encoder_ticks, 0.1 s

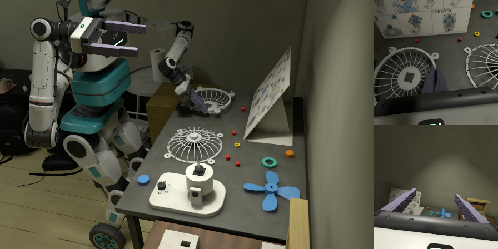R joints 30 60 41 138 -101 89 31, 414 -350 501, 96 22 -15, 20 -97 -14, 128. L joints 78 24 -102 114 -144 86 104, 493 68 47, 60 5 -80, 10 -100 0, 7. Torso joints 355. Base. Camera 797 -1138 773, -26 80 -54, 96 27 -6
2388,2729,2509,3613,894,3056,2402,128,2936,2319,885,3347,408,3031,3226,7,355,0,0,2048

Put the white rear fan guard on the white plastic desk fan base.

2388,2729,2510,3614,894,3057,2402,128,2949,2325,896,3360,424,3038,3215,0,355,0,0,2048
